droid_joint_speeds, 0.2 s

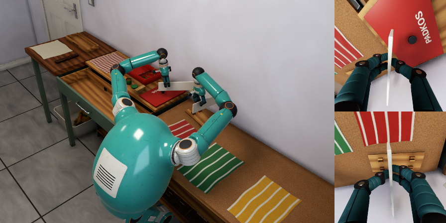R joints 129 33 -69 80 91 -102 -1, 537 39 986, 19 -5 -98, 22 98 -1, 0, tips 0 -8 145, 12 8 146, -12 9 146. L joints 102 87 -50 95 101 -97 -96, 545 333 983, 14 -12 -98, 67 74 1, 0, tips 0 8 145, 12 -8 147, -12 -9 146. Torso joints 367. Base. Camera -734 -820 2082, 59 53 -61, 69 -72 5

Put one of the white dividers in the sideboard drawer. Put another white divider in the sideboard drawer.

[0.07, -0.21, -0.04, -0.25, -0.03, -0.08, 0.65, 1.00, 0.000, 0.000, 0.000, 0.000, 0.000, 0.000, 0.000, 0.000, 0.000, 0.01, 0.03, 0.00, 0.14, -0.12, 0.04, 0.94, 1.00, 0.000, 0.000, 0.000, 0.000, 0.000, 0.000, 0.000, 0.000, 0.000, 0.000, 0.000, 0.000, 0.00]
